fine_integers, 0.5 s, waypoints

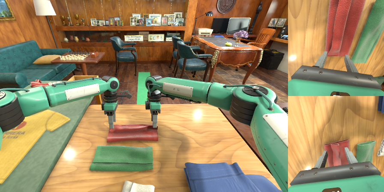R 662 -53 839, -26 -1 -96, -96 -5 26, 58. L 656 163 840, -25 0 -97, -97 -4 25, 58. Base. Head 0 32. Camera 146 0 1326, 85 0 -53, 0 -100 0
66216,-5312,83905,21256,-20281,-2778,5838,65623,16281,83974,21282,-20405,-2719,5827,0,0,0,-11,5571

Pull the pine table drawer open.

67017,-4313,84305,20780,-19820,-3590,5838,66622,15680,84374,20830,-19978,-3460,5827,29,0,-2,-14,5575
